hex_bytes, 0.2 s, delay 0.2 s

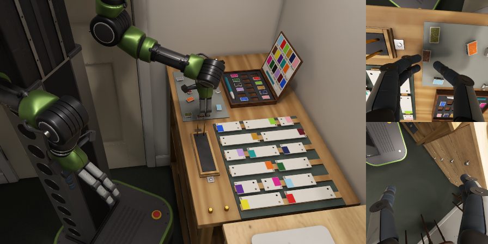R -208 684 434, 32 93 -17, 82 -36 -44, 126, tips 0 -75 146, 12 74 147, -12 74 147. L 95 840 890, 1 100 0, -12 0 99, 24, tips 0 21 145, 12 -20 147, -12 -20 147. Base. Camera 1708, 2 71 70, 100 -2 0

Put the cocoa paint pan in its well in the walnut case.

800800800800800800000800800800800800800800800800800800800800800800CE9800800800800800800800800800800800800
